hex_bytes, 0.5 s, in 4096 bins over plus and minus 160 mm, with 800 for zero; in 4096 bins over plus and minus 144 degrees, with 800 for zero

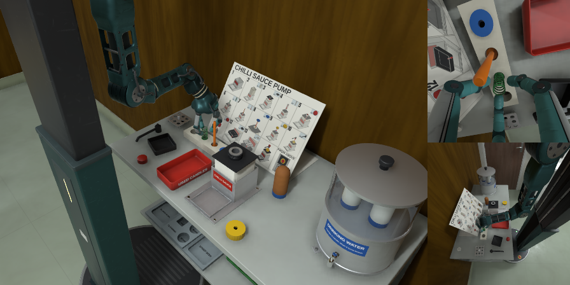R -30 831 1126, -1 100 0, -100 -1 4, 35, tips 0 -26 152, 22 13 152, -22 13 152. Base. Camera 907, 0 62 78, 100 -1 0

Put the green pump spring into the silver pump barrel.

7FF800807800800800DE280085C7FF79E7C38028327E5802800800800
